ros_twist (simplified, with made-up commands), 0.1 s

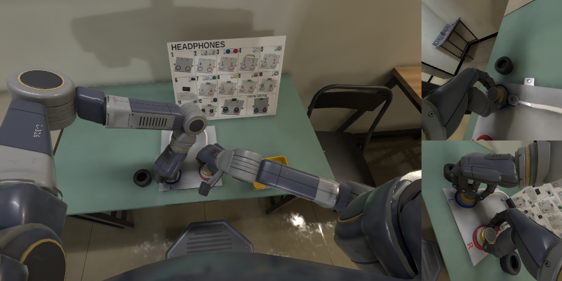R 342 -20 842, 0 0 -100, 81 58 0, 36, tips 16 20 124, 24 71 126, 7 71 125, -10 43 56, -22 42 51. L 342 112 843, 0 0 -100, 64 -76 0, 36, tips 16 -21 124, 24 -72 125, 6 -72 125, -10 -43 56, -22 -42 51. Base. Head -5 60. Camera 99 -6 1455, 50 -4 -87, -9 -100 0

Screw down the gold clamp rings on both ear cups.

right_twist: {linear: {x: 0.003, y: 0.001, z: -0.002}, angular: {x: 0.00, y: 0.00, z: 0.00}}
right_gripper: {position: 0.039}
right_thumb: {thumb_x: 0.000, thumb_y: -0.016, thumb_z: 0.001}
right_index: {index_x: -0.002, index_y: 0.011, index_z: 0.000}
right_middle: {middle_x: 0.000, middle_y: 0.011, middle_z: 0.001}
right_ring: {ring_x: 0.000, ring_y: 0.000, ring_z: 0.000}
right_little: {little_x: 0.000, little_y: 0.000, little_z: 0.000}
left_twist: {linear: {x: 0.000, y: 0.000, z: 0.000}, angular: {x: 0.00, y: 0.00, z: 0.09}}
left_gripper: {position: 0.039}
left_thumb: {thumb_x: -0.001, thumb_y: 0.015, thumb_z: 0.001}
left_index: {index_x: 0.002, index_y: -0.011, index_z: 0.000}
left_middle: {middle_x: 0.000, middle_y: -0.011, middle_z: 0.000}
left_ring: {ring_x: 0.000, ring_y: 0.000, ring_z: 0.000}
left_little: {little_x: 0.000, little_y: 0.000, little_z: 0.000}
cmd_vel: {linear: {x: 0.000, y: 0.000}, angular: {z: 0.00}}
head: {pan: 0.00, tilt: 0.00}
